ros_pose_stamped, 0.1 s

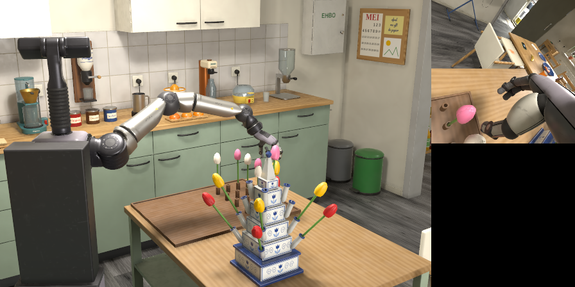R 296 -725 233, 11 -6 -99, -45 -89 1, 50, tips 12 8 104, 21 70 106, 5 70 105, -8 34 55. Base. Camera -1532 -477 833, 96 -2 -28, -2 -100 -1
pose: {position: {x: 0.2957, y: -0.7250, z: 0.2334}, orientation: {x: 0.971, y: -0.231, z: 0.063, w: 0.018}}
gripper: {position: 0.0499}
thumb: {thumb_x: 0.0125, thumb_y: 0.0076, thumb_z: 0.1042}
index: {index_x: 0.0206, index_y: 0.0701, index_z: 0.1057}
middle: {middle_x: 0.0049, middle_y: 0.0701, middle_z: 0.1051}
ring: {ring_x: -0.0080, ring_y: 0.0337, ring_z: 0.0550}
base: {forward: 0.0000, left: 0.0000, turn_left: 0.000}

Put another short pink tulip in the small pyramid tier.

pose: {position: {x: 0.3225, y: -0.7250, z: 0.2092}, orientation: {x: 0.974, y: -0.214, z: 0.071, w: 0.015}}
gripper: {position: 0.0496}
thumb: {thumb_x: 0.0124, thumb_y: 0.0077, thumb_z: 0.1042}
index: {index_x: 0.0206, index_y: 0.0703, index_z: 0.1057}
middle: {middle_x: 0.0049, middle_y: 0.0703, middle_z: 0.1051}
ring: {ring_x: -0.0080, ring_y: 0.0337, ring_z: 0.0551}
base: {forward: -0.0001, left: -0.0001, turn_left: 0.000}
